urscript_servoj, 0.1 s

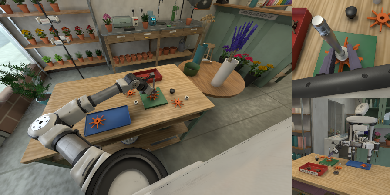R joints -47 85 88 123 97 50 -5, 682 -249 89, 22 -67 -71, -95 -31 0, 27. Torso joints 632. Base. Camera 243 -28 562, 62 -24 -75, -36 -93 0
servoj([-0.8276, 1.4769, 1.5375, 2.1479, 1.6900, 0.8648, -0.0856])
rq_move(193)
set_torso([0.632])
set_base([0.000, 0.000, 0.0000])

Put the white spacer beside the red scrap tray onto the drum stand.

servoj([-0.8268, 1.4775, 1.5373, 2.1473, 1.6895, 0.8658, -0.0857])
rq_move(144)
